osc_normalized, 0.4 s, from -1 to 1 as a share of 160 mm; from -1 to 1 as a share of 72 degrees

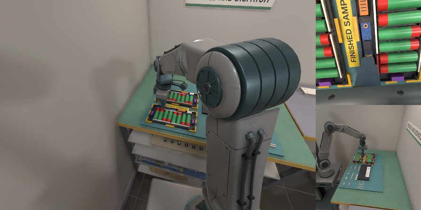R 463 222 39, 1 0 -100, -100 8 -1, 0. Base. Camera 1 164 516, 69 13 -71, 18 -98 0

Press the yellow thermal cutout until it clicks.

[-0.006, -0.038, 0.116, 0.000, 0.000, 0.000, 1.00, 0.000, 0.000, 0.000]
